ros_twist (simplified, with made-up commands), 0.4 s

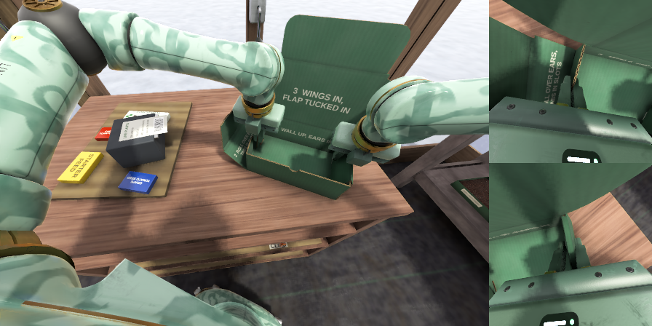R 584 -111 42, 38 0 -93, -1 -100 0, 18. L 574 116 43, 24 0 -97, -2 -100 0, 2. Base. Camera 237 27 373, 56 22 -80, 37 -93 0

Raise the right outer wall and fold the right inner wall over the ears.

right_twist: {linear: {x: 0.000, y: 0.000, z: -0.001}, angular: {x: 0.00, y: 0.00, z: 0.00}}
right_gripper: {position: 0.007}
left_twist: {linear: {x: 0.000, y: 0.000, z: 0.000}, angular: {x: 0.00, y: 0.00, z: 0.00}}
left_gripper: {position: 0.000}
cmd_vel: {linear: {x: 0.000, y: 0.000}, angular: {z: 0.000}}
